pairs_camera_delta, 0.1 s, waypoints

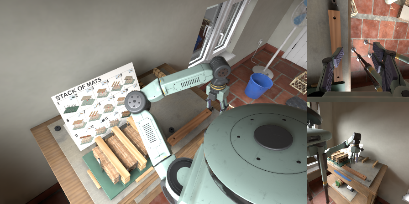R 307 30 908, 17 68 71, 69 43 -58, 66. Base. Camera 891, 11 -65 -76

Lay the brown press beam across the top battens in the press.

position x=+0 y=+0 z=+0 rotation rx=+0.0 ry=+0.2 rz=-0.2 | base forward=+15 left=+30 turn_left=+4.8
